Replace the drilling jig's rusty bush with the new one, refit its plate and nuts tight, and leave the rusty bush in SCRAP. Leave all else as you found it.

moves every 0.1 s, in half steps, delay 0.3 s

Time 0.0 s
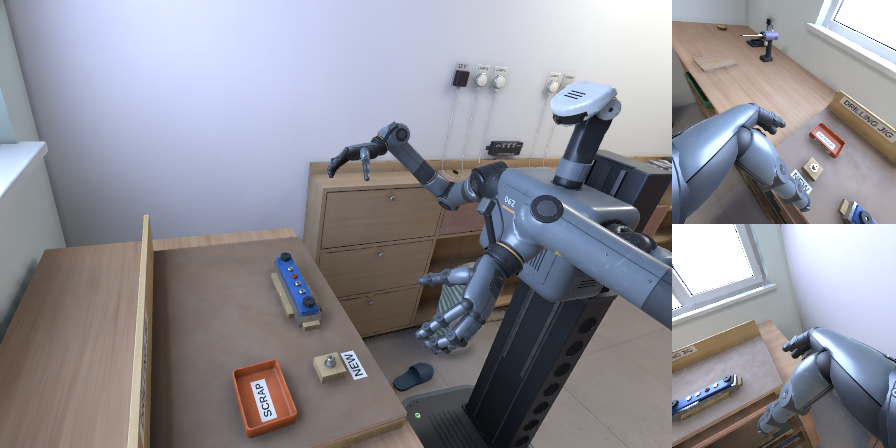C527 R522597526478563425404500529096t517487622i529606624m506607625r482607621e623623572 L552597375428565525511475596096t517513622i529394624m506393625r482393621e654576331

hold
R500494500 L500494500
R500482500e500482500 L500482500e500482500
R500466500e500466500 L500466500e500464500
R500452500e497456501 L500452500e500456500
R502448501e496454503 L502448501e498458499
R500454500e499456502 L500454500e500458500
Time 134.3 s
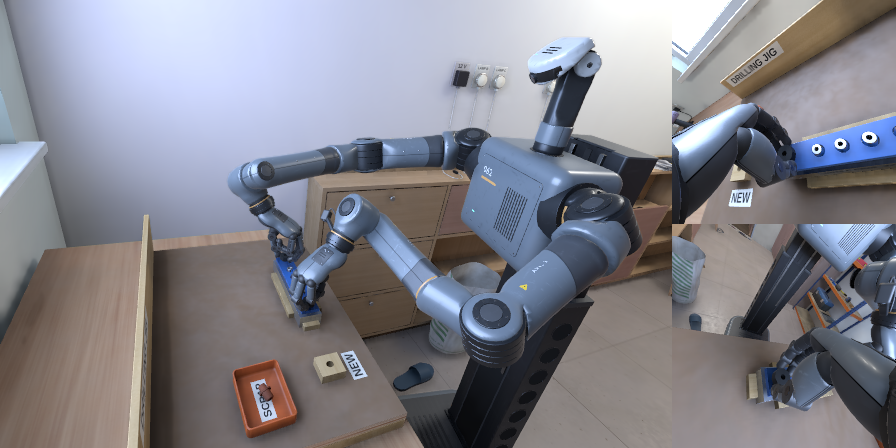C527 R483634460500600500596500474022t517528623i525566624m506566624r487540564e531574507 L501633416501600500575500566021t517473623i525434624m506435623r487460564e575595361

R500498500498616499500t501510498 L502500501503618499500t500491498i500503499m500503499r500500497
R500496500498610499500r500501497e547486605 L502500501503612499500t501490498i500505499m500505499
R500498500497598501500 L500502500504598502500r500499497e508442475
R500498500499590502500 L500502500504590502500
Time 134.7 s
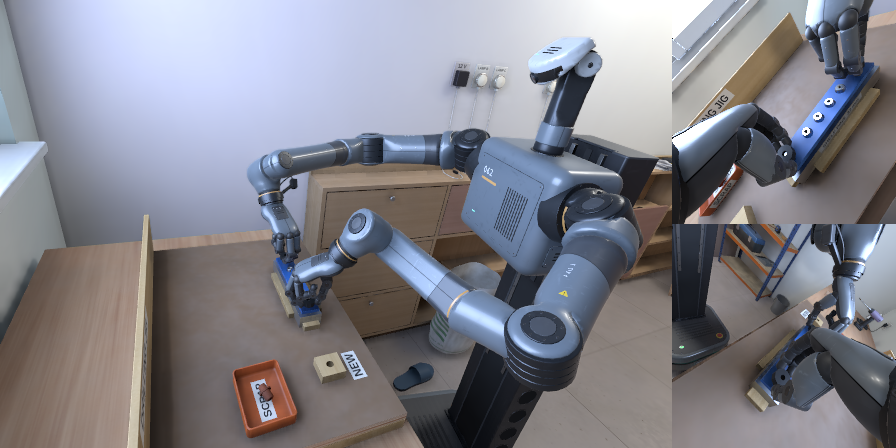C527 R483634460500600501549501413022t517527623i525566624m506565624r487540560e536576529 L501633416501600499600499494021t517472623i525435625m506435624r487460561e584588346

R500498500500586500500r500501499 L499502497503584499500
R500500500498582499500e527502535 L499502497501582498500t500490498r500499499
R501500498497582501500e526540524 L500502500500582500500
R501500498499588502500e528586507 L500502500500590500500
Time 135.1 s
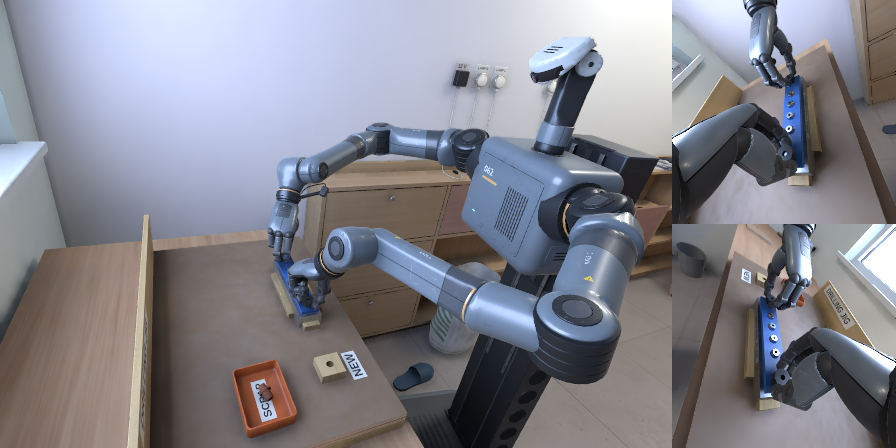C527 R483634460500600501486501401022t517528623i525566624m506565624r487541558e545572547 L501632415500600499575499434020t517472623i525435625m506436624r487459558e586577340

R500500500500598500500e518592486 L500502500501598498500
R497500501498608499500 L498504499501606498500
R497500501500614500500 L498502499501612498500
R497500501502606501500 L500502500501606498500e435492600
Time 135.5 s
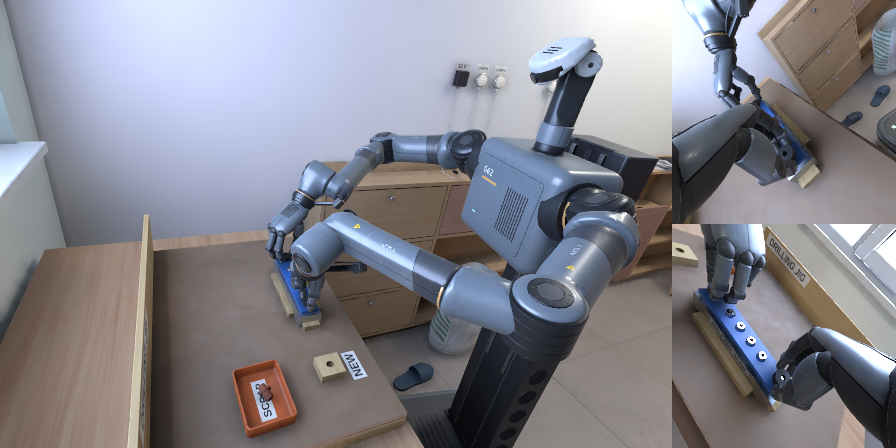C527 R484634460500600500424501436022t516528623i525566624m506566624r487542557e550580552 L501632415500600499511499401020t518472623i525435625m506436624r487458557e579575346

R497500501503590499500 L500504500501590498500
R499500502503556499500 L500502500498556499500
hold
R499500502502506501500 L502502501
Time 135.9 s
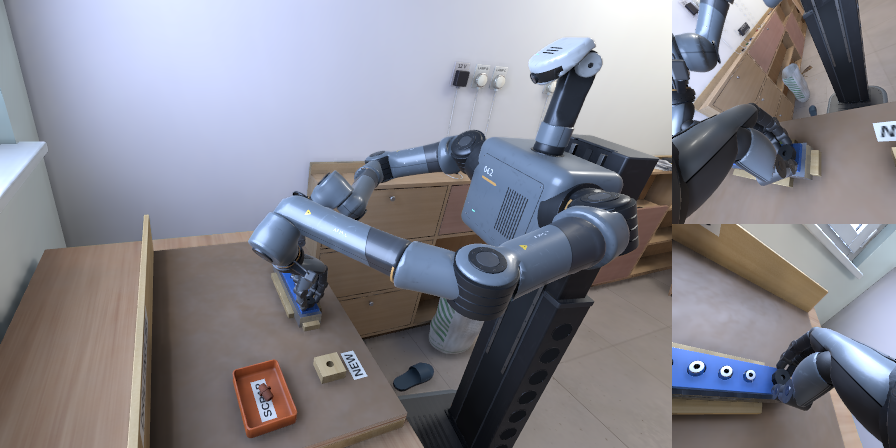C527 R483634459500600499400500509022t516528623i525566624m506566624r487542557e548593542 L501632415500600501437501422020t518472623i525435625m506436624r487458557e565576365

hold
hold
R499500502501500498500t502508498i500497499 Lt499492498i500504499r500499499
Rt501503499i500499499m500498499 Lt500497499i500502499m500502499
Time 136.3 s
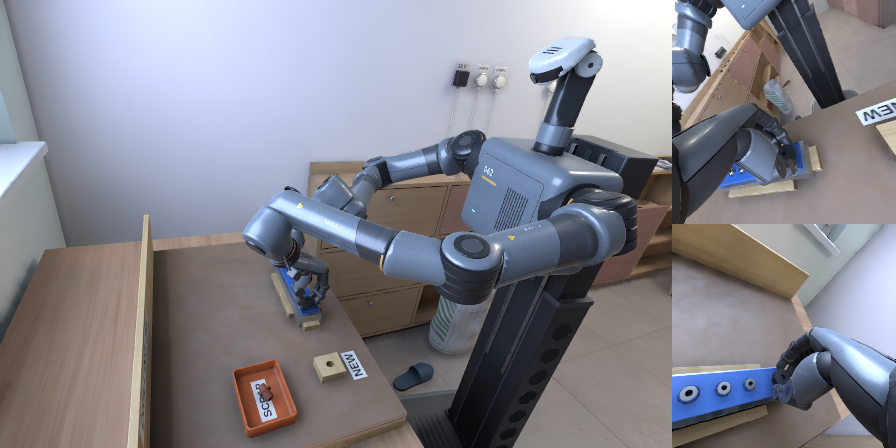C527 R483634459499600500403499526022t516528623i525566624m506566624r487542557e546596535 L501632415500600500425500433020t518472623i525435625m506436624r487458557e561575372

Rt500499500i500501500m500501500 Lt500501500i500499500m500499500r500501500
R499500502500494500500m500502500 L499502502500496500500r500501501
R499500502500468500500t499499500i500502500m500503500 L499502502500470500500t500501500i500498500m500498500e511498472
R500500500500440500500t500498500i500503500m500503500 L500500500498440499500t500502500i500497500m500497500
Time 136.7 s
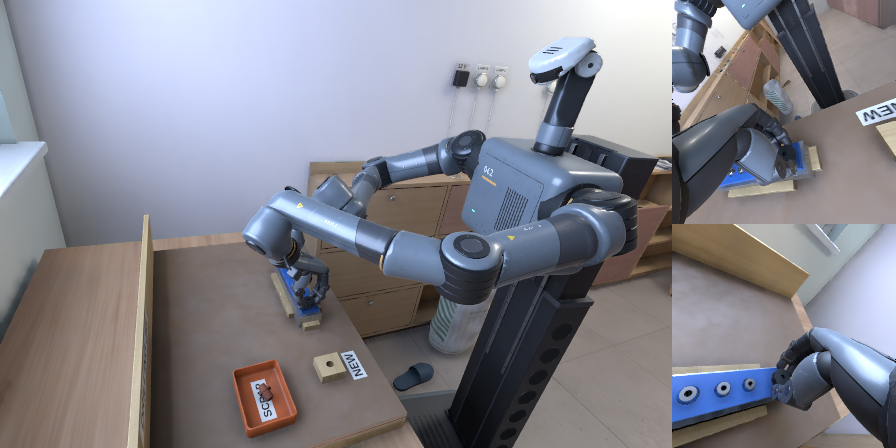C527 R483634459500600500403500526022t517527623i525566624m506565624r487542557e546596535 L501632415500600500425500433021t517472623i525435625m506436624r486457556e561575372

R500498500500418500500t500497500m500503500 L503500499498418499500t500504500i500495500m500494500
R502498501500404500500e522456561 L503498499499404502500t500505500r500501504
R503498499498396499500 L501498498499398502500r500502506e565490411
R502498501497396501500i500501500m500501500r500499503 L500498500502396501500t500501500r500502506
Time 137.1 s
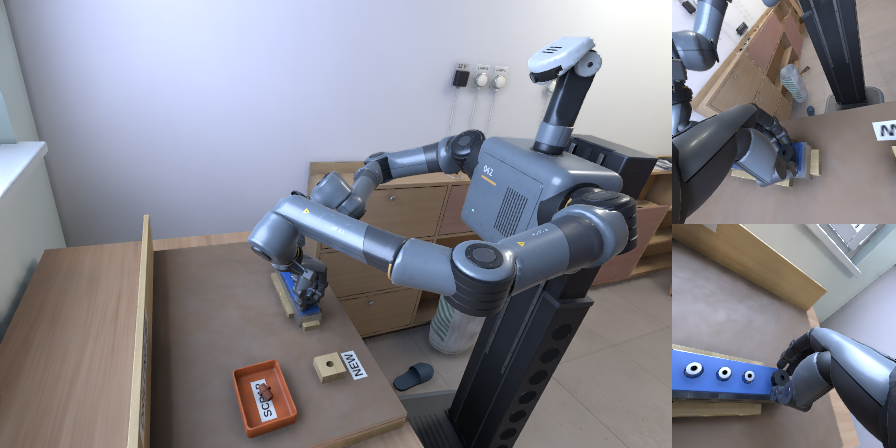C527 R483634459500600501400500495028t517524623i526569624m506569624r487542557e548594541 L501633416501600499449499414026t517475624i525432625m506433624r487458557e564575366

R500498500497404501500r500499505e494446517 L500500500502404501500r500500505
R500498500498412499500r500499505 L500500500499412502500i500501500r500500504
R497498501500416500500m500501500r500499506 L502500501499416502500
R498498499500416500500r500499505 L503500504502418501500e534532481
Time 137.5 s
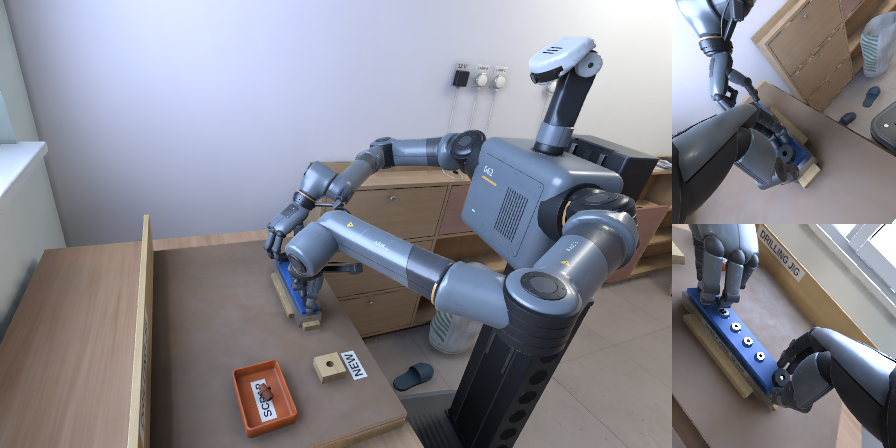C527 R483635460500600501431501428031t517523623i526570624m506570624r487542558e551584551 L501633416501600499523499403034t517479624i526428625m506429625r487460563e577574348

R501498498498416499500 L501498503502418501500e533584496
R501498498498410499500r500500502 L498498499499410502500e518588513
R500498500499400502500i500501500 L499500497497400501500
R500500500500396500500 L498498499497396501500
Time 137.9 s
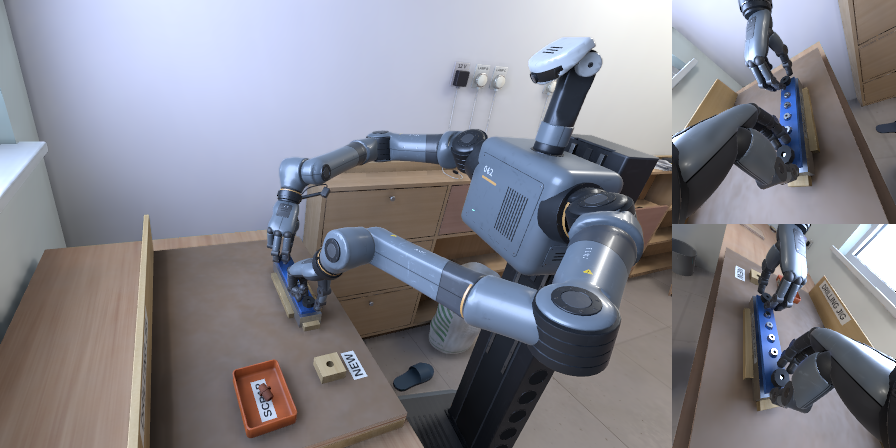C527 R483634460500600501488501401032t517522623i526571624m506571624r487540565e546578548 L501633416502600500576499435033t517478624i526429625m506429624r487460566e585574340

R500502500500398500500t500502500i500498500m500498500 L497498501497396501500t500497500i500502500m500502500
R500502500502410501500t500503500i500499500m500499500 L498500499497408501500t500496500
R500500500502426501500t500502500 L501500498497426501500t500498500i500502500
R500498500502458501500t500504500i500496500m500496500 L501500498498458499500t499496500i499505500m500505500
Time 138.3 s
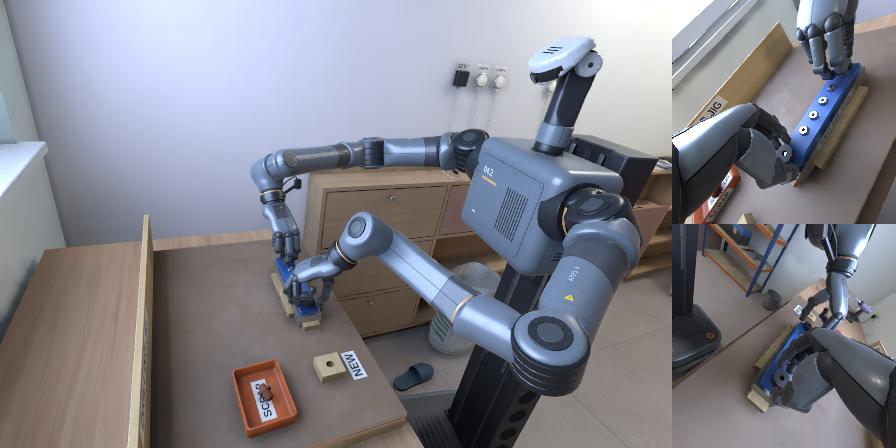C527 R483634460500600499559499419032t517522623i526571624m506571624r487540567e538579531 L501632416501600501600499505033t517478624i526429625m506429624r487460566e586589345

R502500501504486502500t500504500 L500500500498486499500t499496500i499505500
Rt500499500m500496500 Lt500496500m500505500
Rt500499500m500499500 Lt500497499i500501499m500500499
Rt501504499r500500499 Lt501494498i500502499m500501499r500499498
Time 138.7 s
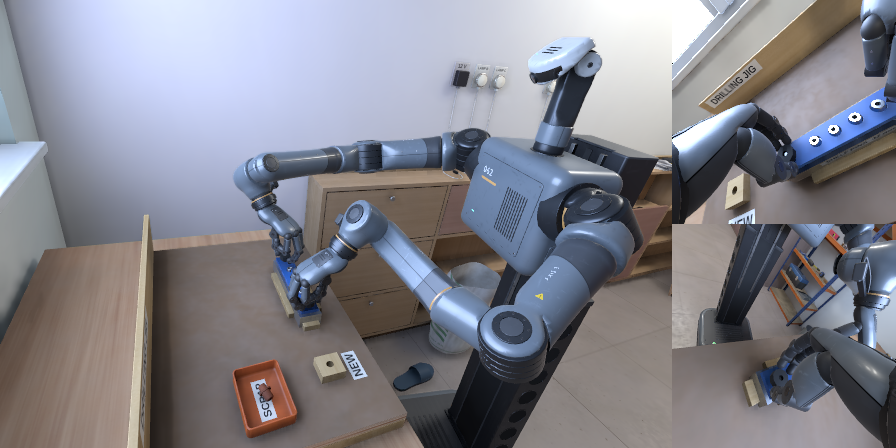C527 R483634460500600499588499452027t517525623i525568624m506568624r487540567e533578515 L501633415500600501588499547026t517475624i525433625m506433625r487460566e580595355

R500500500500506500500t501509498i500498499m500498499r500500497 L501500498498506499500t501491498i500504499m500502499r500500497e499490493
R500500500501530498500t501510498i500497499m500497499e506500529 L500498500500530500500m500503499
R500500500501560498500t501507499i500498500r500500497 L500498500500560500500t501491498i500505499m500504499r500500497
R502498501500582500500m500499500r500500497 L501498498502582501500t501490498r500500497
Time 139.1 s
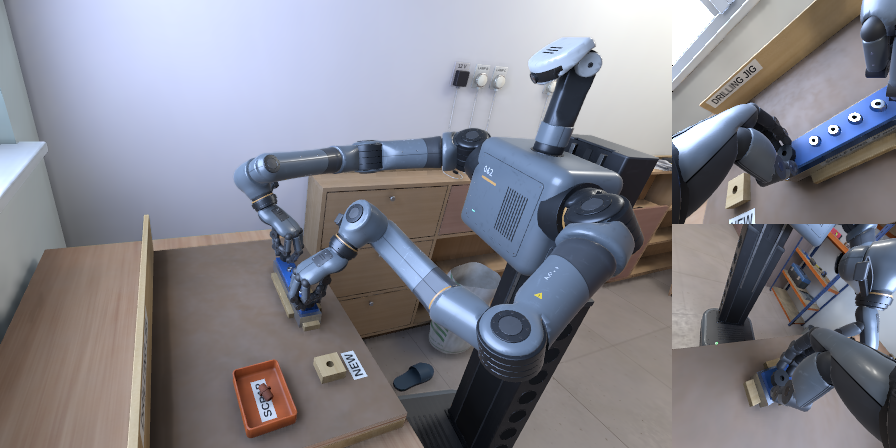C527 R483634460500600500588500452024t517526623i525566624m506566624r487540566e533578515 L501633416500600500588500547023t517473623i525434624m506434624r487460565e579595355

R502498501499596502500t501507499i500497500m500498500r500500497e537506604 L501498498503596499500t501489498i500505499m500505499
R502498501498602499500t501509498i500496499m500498499r500500497 L502500501502604501500r500500497
R501500498498602499500m500497499r500500497 L500500500502604501500
R501500498500600500500t502510498i500494499m500495499 L500500500503600499500r500499497e495438482
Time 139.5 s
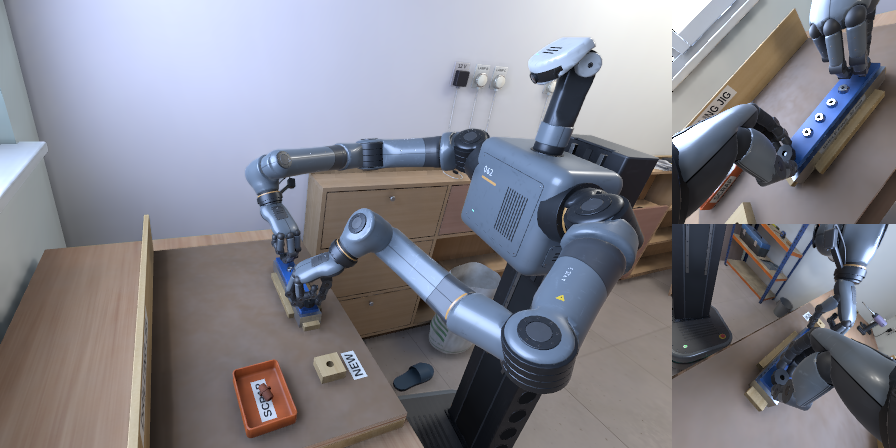C527 R483634460500600501555501416022t516528623i525566625m506565624r487540562e536579527 L501633416501600500600499500022t517473623i525435625m506435624r487460562e584591348

R500500500499592502500r500501498 L499500497503590499500
R500500500497588501500m500496499r500501498e534510541 L499500497502588501500
R501500498497588501500e534556521 L498500499502590501500r500499498
R501502498498592499500e527574500 L498500499501592498500
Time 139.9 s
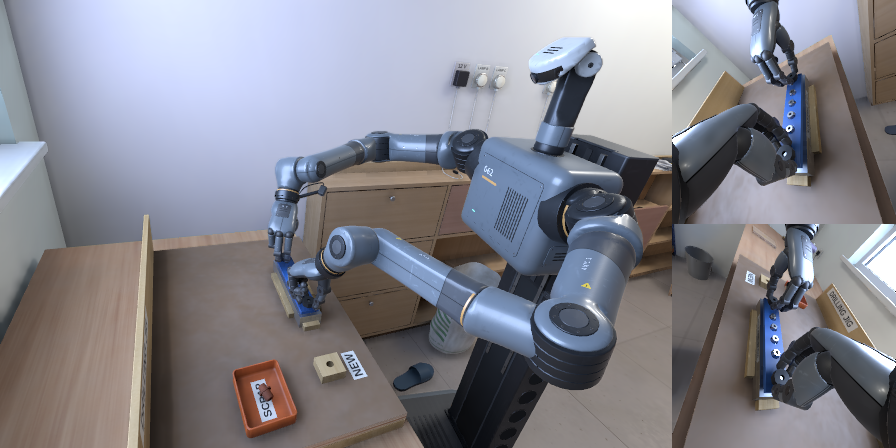C527 R483634460500600502481502402021t516528623i525566625m506565624r487540559e545578546 L501633415501600499572498431021t517472624i525435625m506435625r487459559e587580341

R500502500500600500500r500501499 L498500499501598498500
R498502499500604500500 L500502500503604499500
R498502499500604500500 L500500500501604498500
R499502502502598501500 L500500500501598498500t498490497i500507498r500499500e436486591
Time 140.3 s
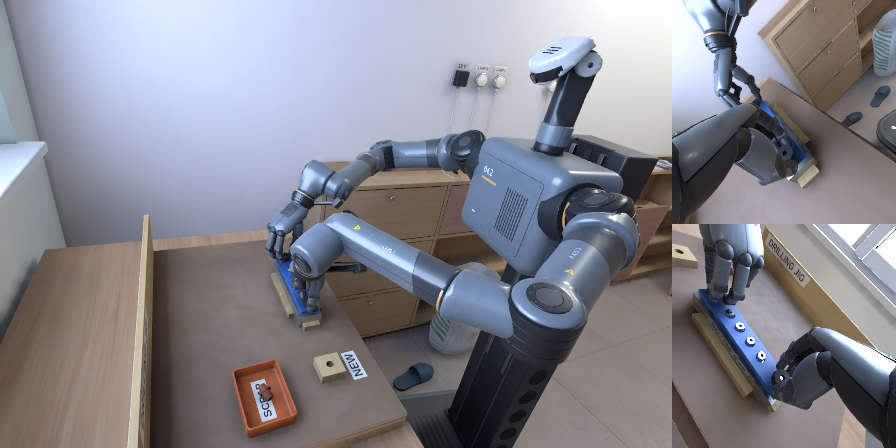C527 R483634460501600500424501436020t516528623i525566625m506565624r487541557e552586551 L501632415500600499512499401021t518472624i525434625m506435625r487458556e579577346

R499502502503586499500 L500502500500586500500
R499502502503566499500t505510497r500501500 L502500501498564499500
R499502502503534499500 L502500501496532498500
L502498501498510499500
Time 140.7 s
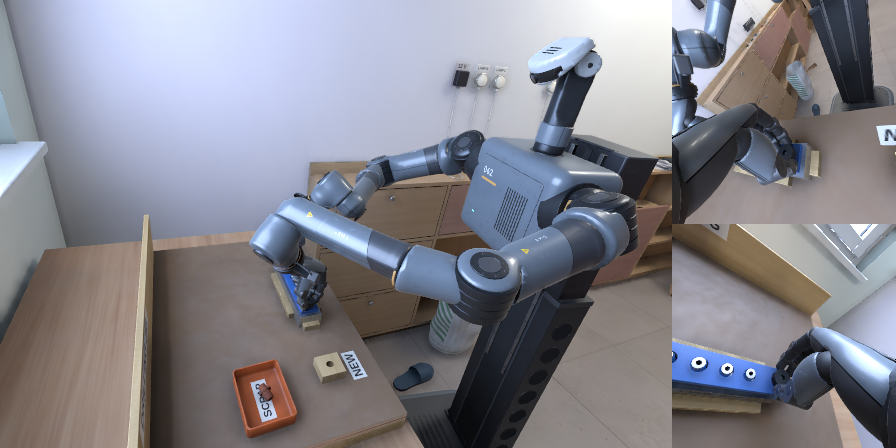C527 R483634459500600499400500504020t514528623i525565625m506565624r486542557e550597542 L501632416500600501441501419020t518472624i525434625m506437624r486457556e566577364

R501500498
Rt506511498 Lt497490497m500501499
Rt504506499i500497499m500498499 Lt498495499i500503499
Rt500501500i500499500m500499500 Lt500499500i500501500m500501500
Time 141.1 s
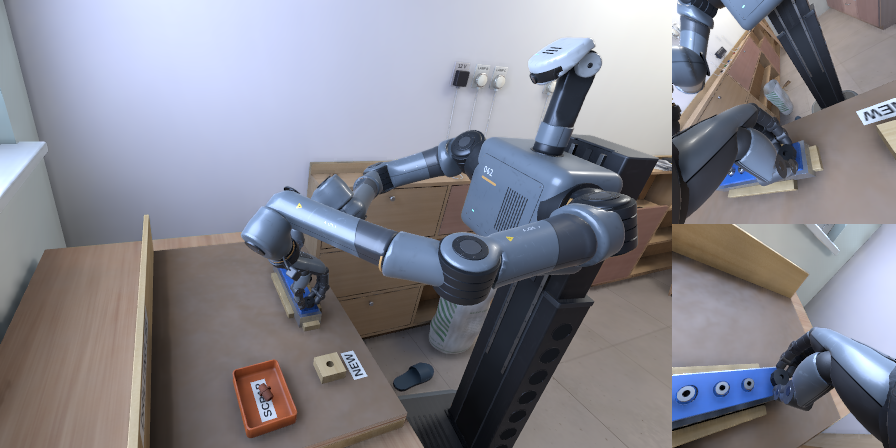C527 R483634460500600500404500526020t514528623i525565625m506564624r486543556e548600534 L501632416501600500425501434020t518472623i525435625m506437624r486457556e561576372

Rt500499500i500501500m500501500 Lt500501500i500499500m500499500
R500500500500498500500t500498500i500502500m500502500 Lt500501500i500498500m500498500
R500500500500488500500t501498500i500502500m500503500 L500500500500488500500t500502500i500497500m500497500
R500500500500468500500t501498500i500503500m500503500 L500500500500466500500t500502500i500497500m500497500e515498465
R500500500500446500500t500497500i500504500m500504500 L503500499497446501500t500504500i500496500m500496500
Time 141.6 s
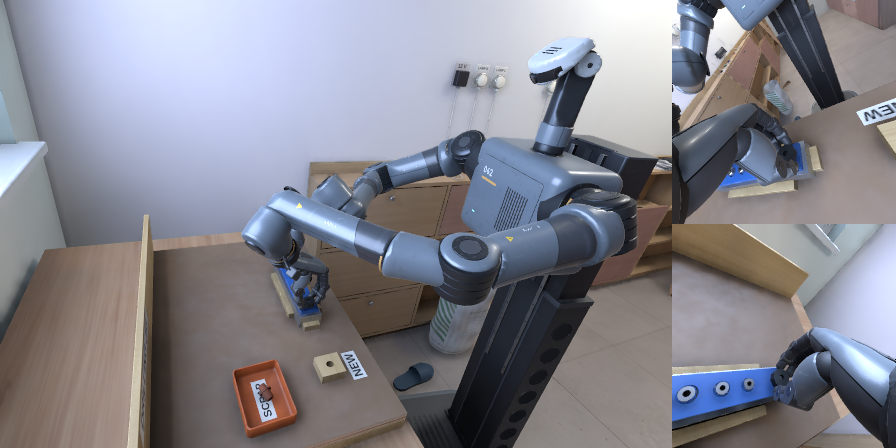C527 R483634459500600500403500526023t513527623i525567625m506565624r486543557e548600534 L501632416501600500425501434023t519474624i525434625m506436624r486457556e561576372

R500498500500430500500t501498500r500499502e516468554 L503500499497432501500t500503500
R502498501499428502500t501500500i500500499m500501500r500499505 L503500499500428500500t499499500i500501500r500501505
R502498501499434502500t502501500i500499500r500497507 L500498500502434501500i500501500
R500500500500452500500t502505500i500495500m500496500r500498508 L500500500502452501500t498494500i499505500m500504501r500502510
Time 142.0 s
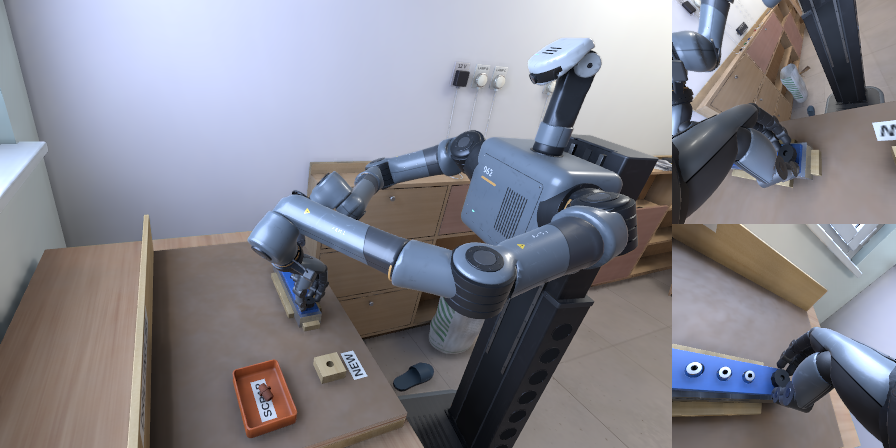C527 R483634459500600500400500496029t514524623i526570625m506569624r486543557e550598539 L501633416500600499448499414030t519477624i526430625m506432624r486457556e564576365

R497498501498478499500 L500500500500478500500t499494500i499506500r500502507
R499500502i500495500m500496500 L500500500500494500500t499499500
R500500500500500500500t501499500i500498500m500499500 Lt500498499i500501499m500500499
R500500500t501506499i500497499m500498499 Lt501491497i500503498m500503498r500500499
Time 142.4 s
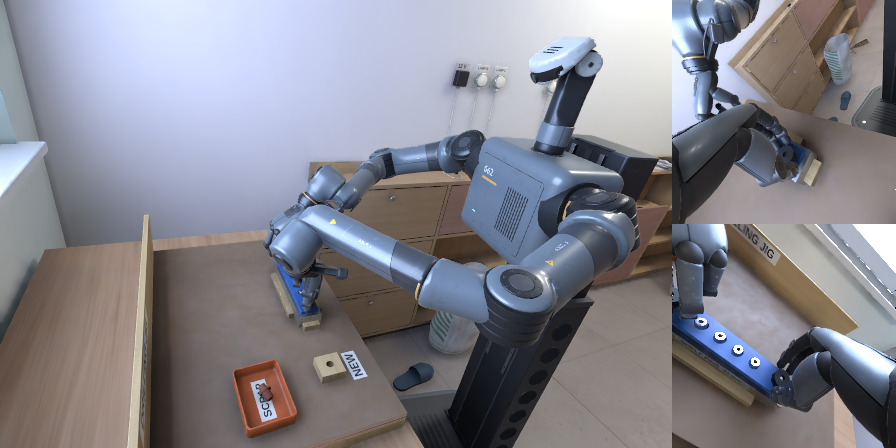C527 R483634459500600501410500455026t516526623i525568625m506568624r487540565e552592548 L501632416500600500488500401026t517475624i525432625m506433625r487459564e573577353

Rt501514497i499493498m500495498r500500497 L500500500500502500500t501483495i500506498m500506497r500500497
R500500500500512500500t502520494i499491497m500493497 L500500500500514500500t502480494i499508498m500508497
R500500500500536500500r500500497 L499500502500536500500r500500497
R500500500500552500500t503519494i499490497m500492497r500500497 L499500502500552500500i499509498r500500497
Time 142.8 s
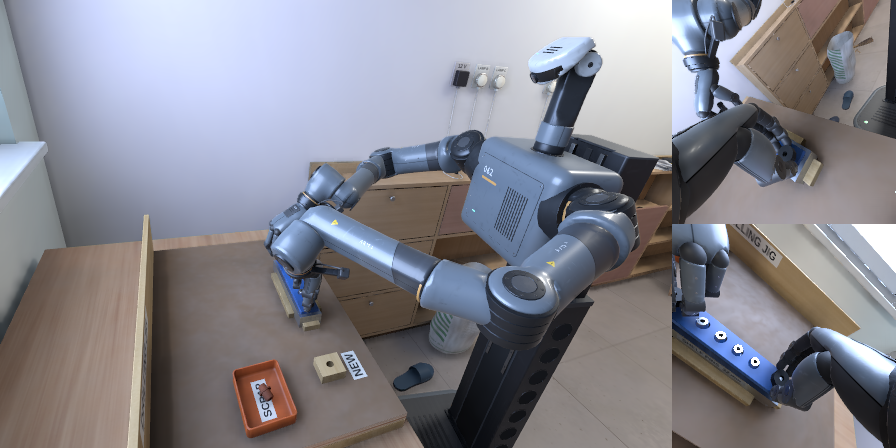C527 R483634459500600500411500455023t517526623i525566625m506565624r487540566e552591548 L501633416501600500489500401022t517473623i525435624m506435624r487460566e573577352

R499500502500558500500r500500497 L501500503501558498500t500482495r500500497
R499500502500550500500t505518495e488514470 L501498503501550498500r500500497e469490545
R499500502500526500500r500500497 L502498501500526500500t498482495r500500497
L504500502
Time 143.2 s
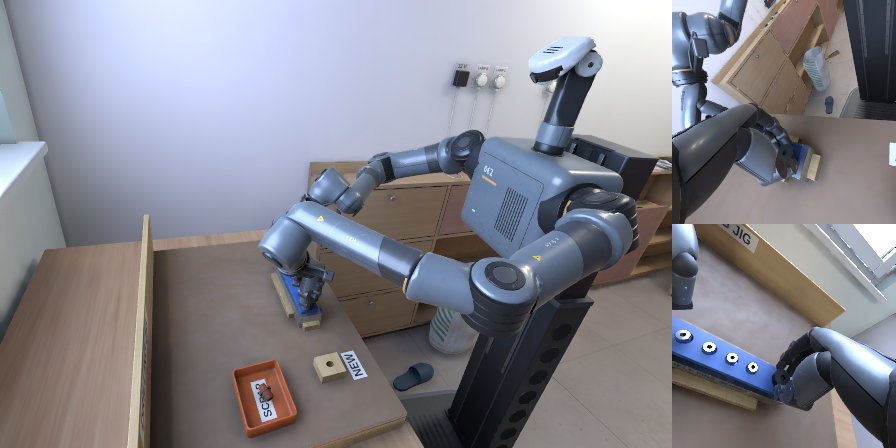C527 R483634459500600500402500481020t514528623i525564624m506565624r487540562e551595545 L501633415500600500461500408019t520471623i525435624m506437623r487460562e569577358

Lt497483495r500499498
Rt507518495i499493498r500501498 L502500501500502500500
hold
Lt496482495r500499499
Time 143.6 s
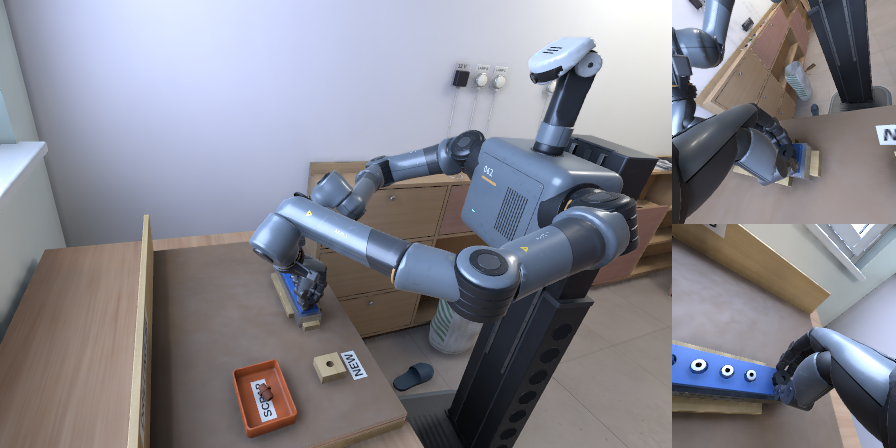C527 R483634459500600500400500498019t513528623i525563624m506565624r487540559e550597541 L501632416500600500447500415019t520471623i525435625m506437623r487460559e565576364

Rt508519495r500501499 L502500501500510500500
L502500501500526500500
L500500500500538500500r500499499
L500500500500542500500
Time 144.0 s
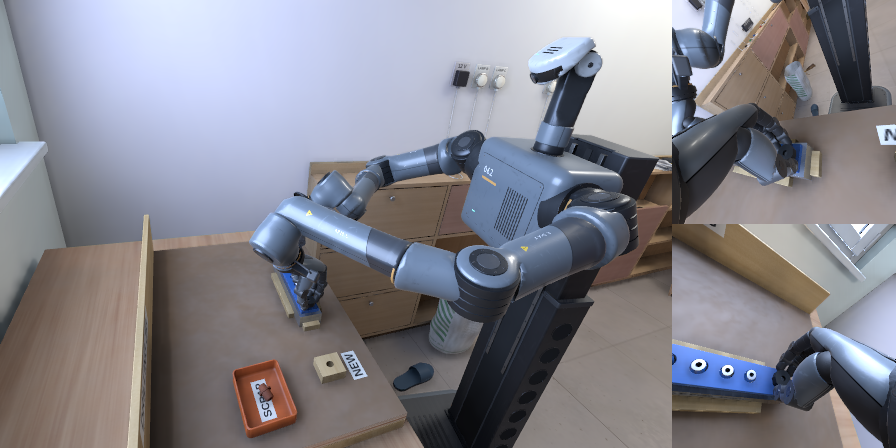C527 R483634459500600500400500498019t514528623i525563624m506565624r487541557e550596541 L501632416500600500447500415019t519471623i525435625m506437623r487459558e565576364

L502500501500536500500
hold
L502500501498506499500
Lt495483494
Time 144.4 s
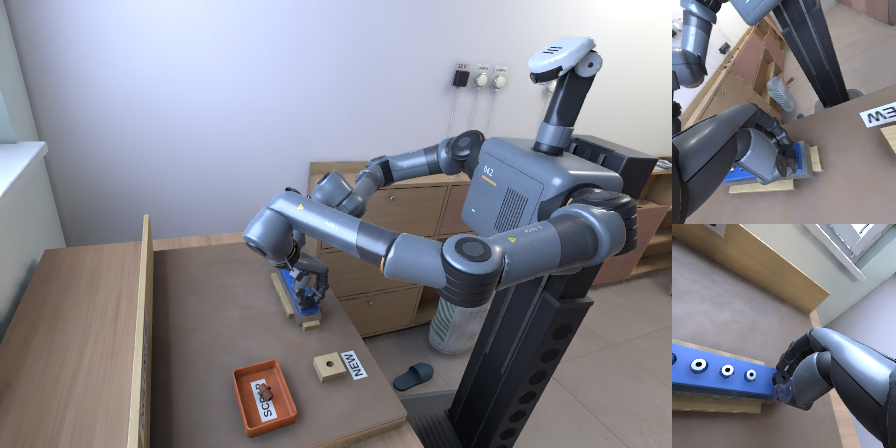C527 R483634459500600500400500498019t515528623i525563624m506565624r487542557e550596541 L501632416500600500426500433020t519471624i525435625m506436624r486457557e562575371

L500500500500502500500
hold
hold
Rt504511497i500496499m500495498 L502500501t497490498i500505499m500504499
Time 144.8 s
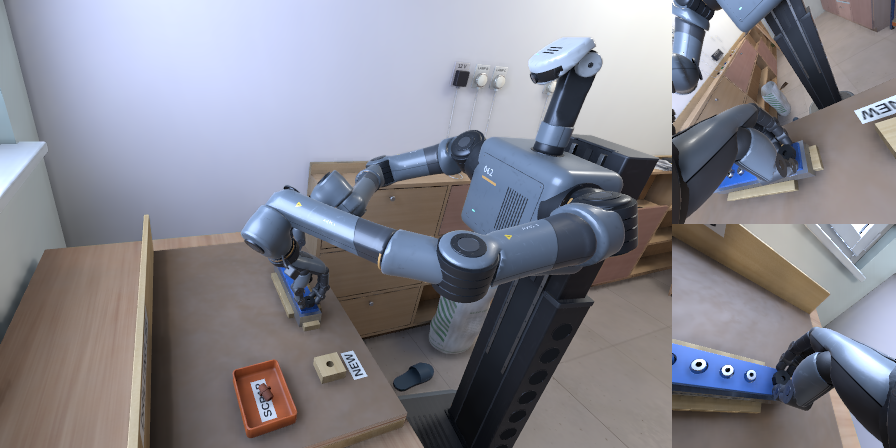C527 R484634459500600500400500498019t515528623i525563624m506565624r487542557e550596541 L501632416500600500423500436020t519471623i525435625m506436624r486457557e561575373

Rt500501500i500499500m500499500 Lt500499500i500501500m500501500
Rt500499500i500501500m500501500 Lt500501500i500499500m500499500
R499498502t500499500i500502500m500502500 L500498500t500501500i500498500m500498500
R499492502t501499500i500503500m500502500 L500490500t499501500i500497500m500498500
R500482500t501498500i500503500m500503500 L499482502t499502500i500497500m500497500
R501470498t501496500i501506500m500505500r500499503 L500472500t499505500i501495500m500495500r500501503
R503464499500498500500t501498500i500503500m500503500r500499505 L501466498500498500500t498502500i500498500m500498500r500501505
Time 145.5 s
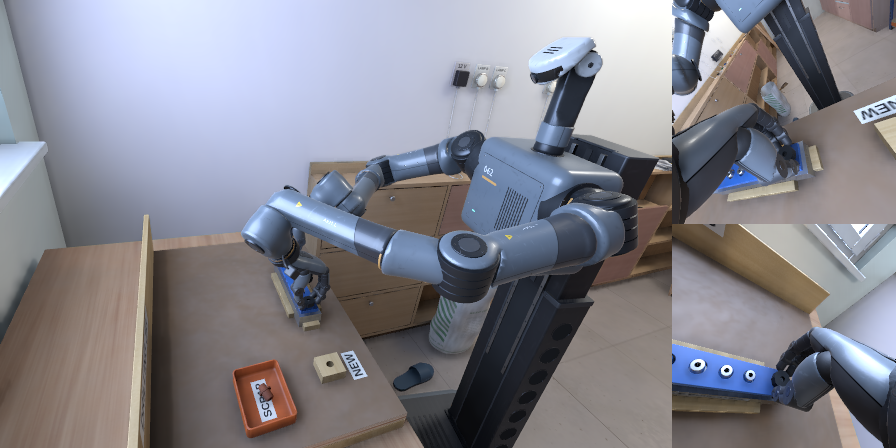C527 R483634459500600500400500498024t514525623i525565624m506566624r487542557e550596541 L501632416501600500423500436024t520474624i525433625m506434624r486457557e561575373

R502464501497486505500t501494500i501508501m500507501r500499505 L501472498502486501500t498506500i501494500m500494500r500501505e503482479
R497462505495472511500t501489500i501512501m500511501r500499506 L500482500504474500500t499510500i501490500m500489501r500501505e516490466
R488458516492458516500t501484500i502516500m500516500r500499505 L499480497508458502500t499515500i501485500m500484501r500501505
R475454530490444522500t501484500i502516500m500516500 L501476494510444503500t500517500i502484500m500483500r500501504
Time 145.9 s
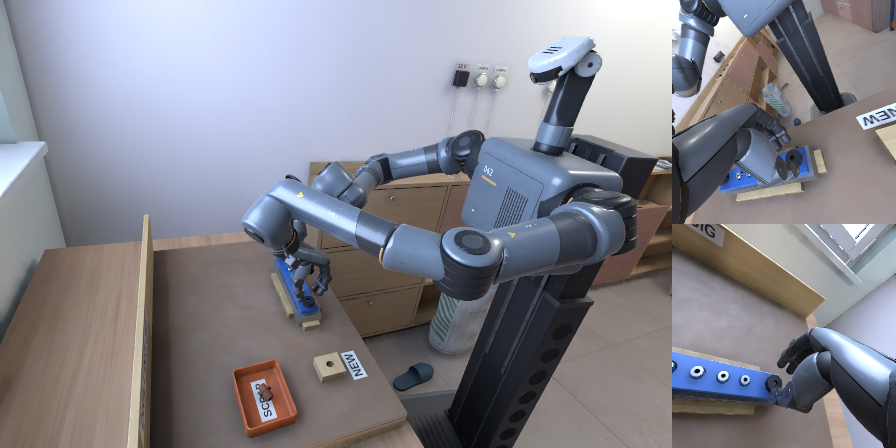C527 R483627459499600500400499496031t516522623i526570624m506570624r487541560e549595541 L501626416500600500424500435031t518477624i526429625m506430624r487458560e561573372

R467462542489438523500t500489500m500511500r500500502 L503474490512440503500
R460470547489438523500 L502476486512438503500r500500501
R458478546490442522500 L501480483512438503500r500500501e561500427
R462482542489450519500 L501482480512440503500m500499500e563492433
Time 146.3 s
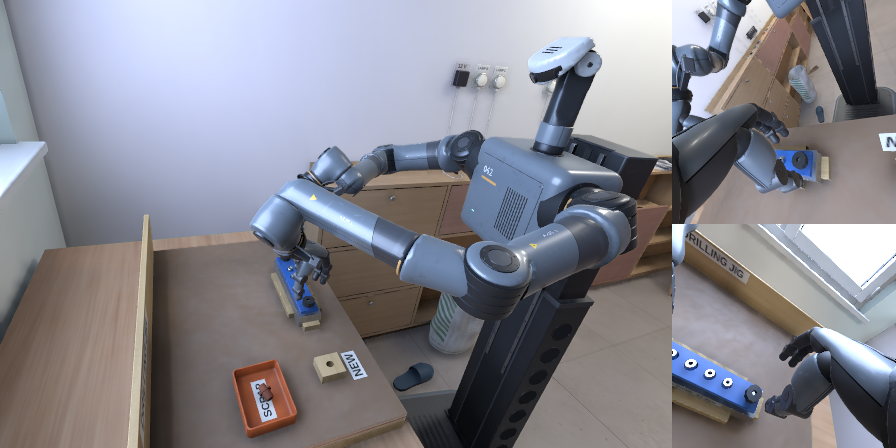C527 R479618464488599491409485462066t517506624i527588625m506588624r487540566e554589552 L501621415498600506451504413065t517493624i527412625m506413625r487460566e566572361

R469486532490464515500e507456517 L502484477512438503500e565490438
R479490521495478511500 L503488475512438503500e569492444
L503490475512440503500e568486451
R499500502 L503492475512440503500e562476459
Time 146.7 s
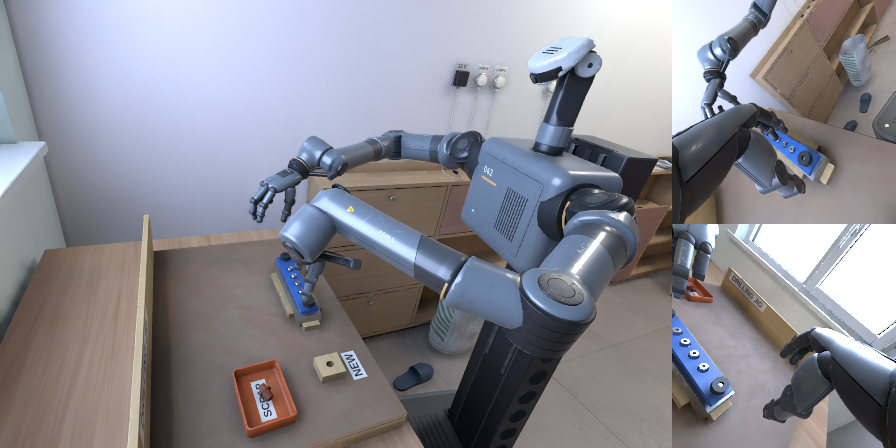C527 R470614473479595477434469431072t517502624i528591625m506591625r487540566e561579562 L501617411491599511496511401072t517498624i528409625m506409624r487460567e579572345

R499500502500500500500 L500492476512438503500e558476466
L500492476512438503500
L502492477512440503500
L502492477512440503500
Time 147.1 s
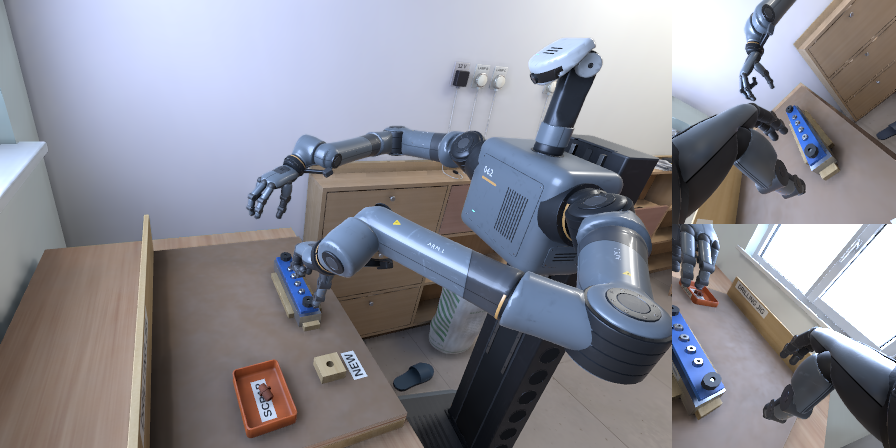C527 R468613474478594474440466428072t517502624i528591625m506591625r487540566e561575563 L501615406482597513541520411073t517498624i528409625m506409625r487460567e593568334

L502492477512438503500
L501492479512438503500
L500492478509442504500
L499494479507448503500
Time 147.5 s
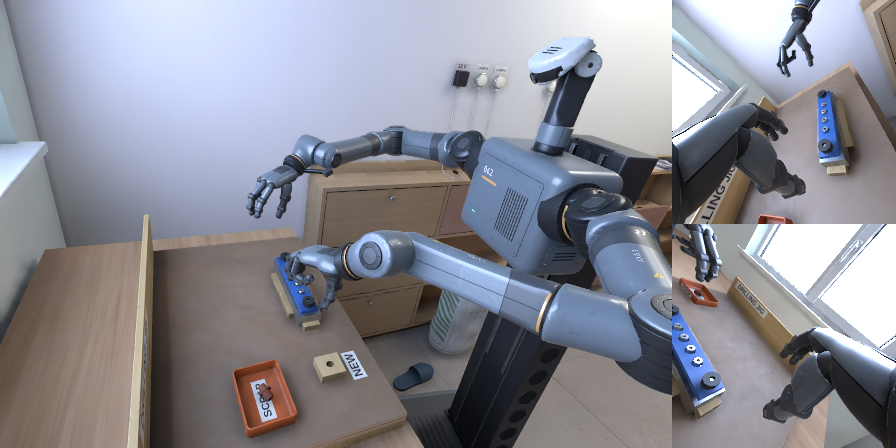C527 R468613475478594474440466428072t517502624i528591625m506591625r487540566e561575563 L501613400474596512575528440073t517498624i528409625m506409625r487460567e604566329

L498494486507464503500
L498496490504476502500
L498498495502488501500
hold
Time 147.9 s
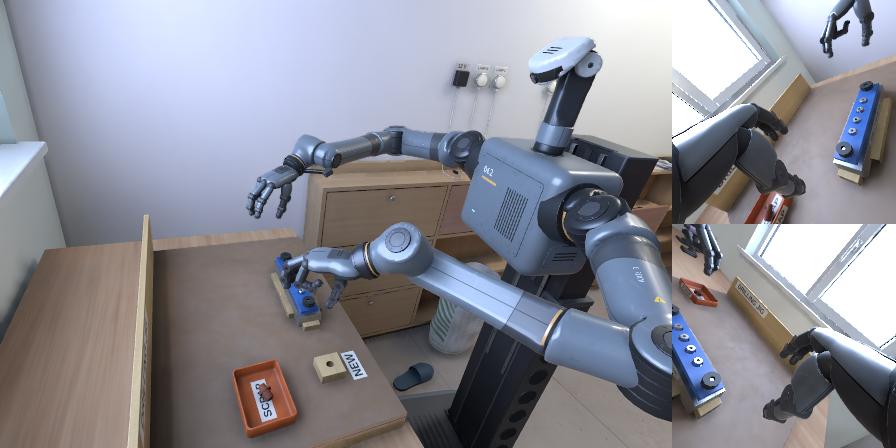C527 R468613475478594474440466428072t517502624i528591625m506591625r487540566e561575563 L501611396468594507592533477073t517498624i528409625m506409625r487460567e609576329

hold
hold
hold
hold
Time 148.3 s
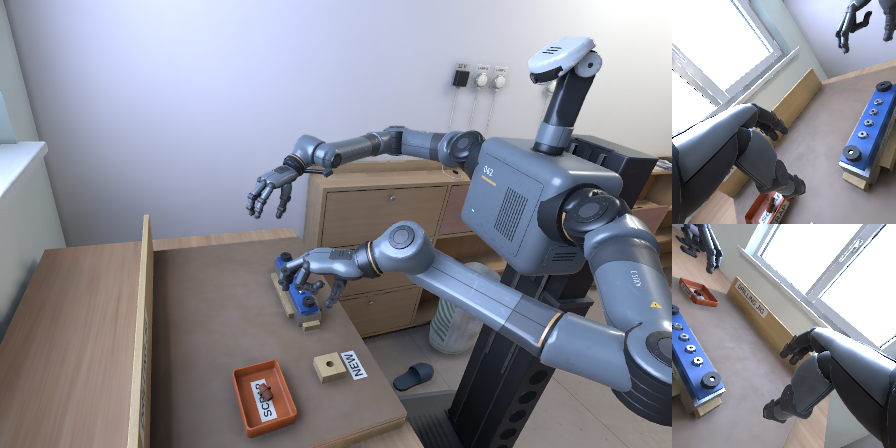C527 R468613475478594474440466428072t517502624i528591625m506591625r487540566e561575563 L501611395467594506593534485073t517498624i528409625m506409625r487460567e609578329

hold
hold
hold
hold
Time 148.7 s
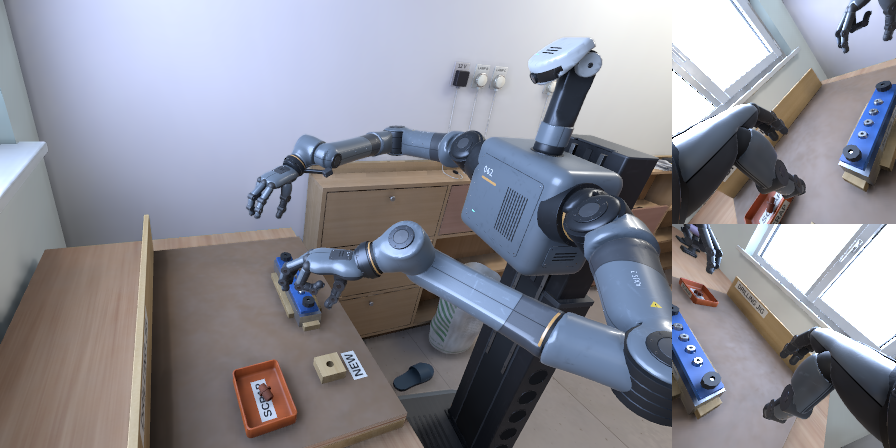C527 R468613475478594474440466428072t517502624i528591625m506591625r487540566e561575563 L501611395467594506593534485073t517498624i528409625m506409625r487460567e609578329

hold
hold
hold
hold
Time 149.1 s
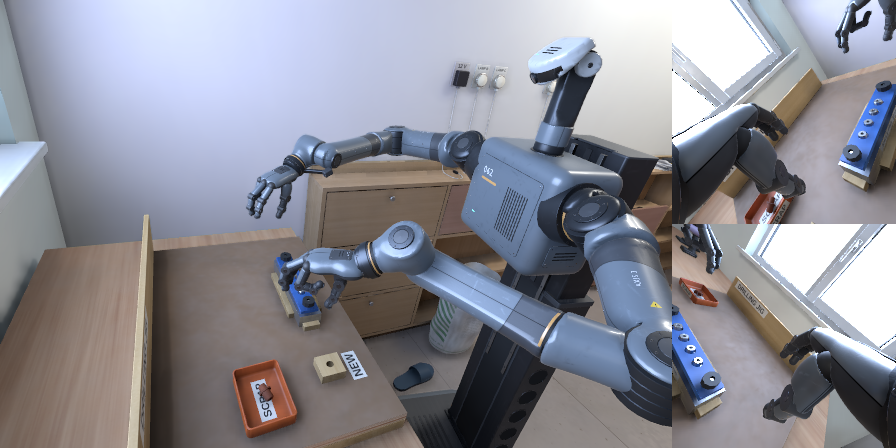C527 R468613475478594474440466428072t517502624i528591625m506591625r487540566e561575563 L501611395467594506593534485073t517498624i528409625m506409625r487460567e609578329

done
